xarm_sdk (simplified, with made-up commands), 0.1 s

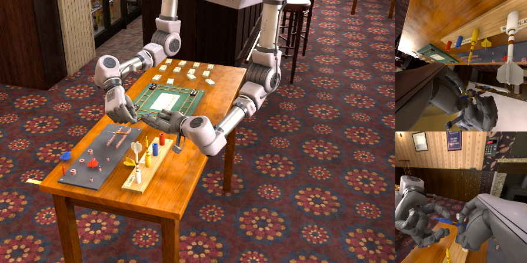R 426 2 191, -25 55 -80, 81 56 14, 0, tips 15 38 109, 21 54 110, 5 45 63, -12 43 56, -28 40 51. L 396 20 207, 42 -88 23, 61 46 65, 17, tips 15 -31 124, 22 -63 125, 5 -62 125, -11 -40 66, -27 -38 59. Base. Camera 1218 1005 940, -63 -58 -52, -69 73 2
right.set_servo_cartesian([426.3, 1.9, 191.5, 170.0, -36.1, 130.6])
right.set_gripper_position(0)
right.move_thumb(15.3, 37.8, 108.6)
right.move_index(21.5, 53.8, 109.9)
right.move_middle(5.0, 44.7, 62.8)
right.move_ring(-11.8, 42.7, 55.7)
right.move_little(-27.7, 40.0, 50.8)
left.set_servo_cartesian([395.6, 20.1, 206.5, 70.8, 46.9, 11.5])
left.set_gripper_position(147)
left.move_thumb(15.1, -30.9, 124.0)
left.move_index(21.8, -62.5, 125.3)
left.move_middle(5.0, -62.4, 125.0)
left.move_ring(-11.3, -39.9, 65.8)
left.move_little(-27.0, -37.5, 59.4)
base.move(0.0, 0.0, 0.0)

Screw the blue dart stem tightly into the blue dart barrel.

right.set_servo_cartesian([425.2, 8.1, 192.4, 169.5, -38.5, 139.9])
right.move_thumb(20.5, 58.6, 95.5)
right.move_index(20.4, 35.0, 95.2)
right.move_middle(5.0, 44.7, 63.2)
right.move_ring(-11.7, 42.8, 55.6)
right.move_little(-27.5, 40.0, 51.4)
left.set_servo_cartesian([393.0, 19.4, 207.2, 57.3, 44.6, 5.7])
left.set_gripper_position(149)
left.move_thumb(15.3, -31.0, 124.0)
left.move_index(21.7, -62.7, 125.2)
left.move_middle(5.0, -63.2, 124.9)
left.move_ring(-11.4, -39.8, 65.8)
left.move_little(-27.3, -37.5, 59.5)
base.move(-0.1, -0.2, 0.0)
